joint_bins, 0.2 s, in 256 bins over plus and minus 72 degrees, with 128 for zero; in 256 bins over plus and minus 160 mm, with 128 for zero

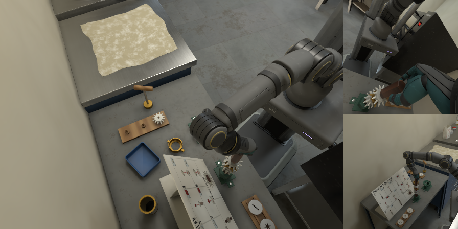R joints 13 44 6 53 19 113 -140, 485 -23 266, 0 0 -100, -71 70 0, 21, tips 13 16 105, 12 63 106, 6 36 59. Torso joints 568. Camera 741 7 888, -29 -37 -88, -72 70 -5

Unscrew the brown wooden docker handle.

131 121 126 139 137 117 142 68 128 128 128 128 128 128 128 128 129 128
